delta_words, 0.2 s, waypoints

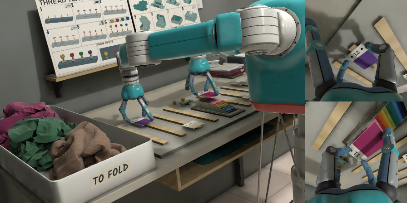R 140 374 1385, 0 100 1, -77 1 -64, 42, tips 0 -26 123, 78 0 121, 0 29 123, -75 0 121. L -117 419 1299, 0 100 1, 77 -1 64, 57, tips 0 35 123, 96 0 109, 0 -35 123, -95 0 110. Base. Camera 456, -4 27 96, 99 13 0

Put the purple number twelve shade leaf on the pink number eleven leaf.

R left 2 down 1 away 1 ccw 1 close 15t500514494i501500500m500480492r500500500 L down 3 tipaway 0 open 1t500500500i500500500m500499500r498500498 B500500500
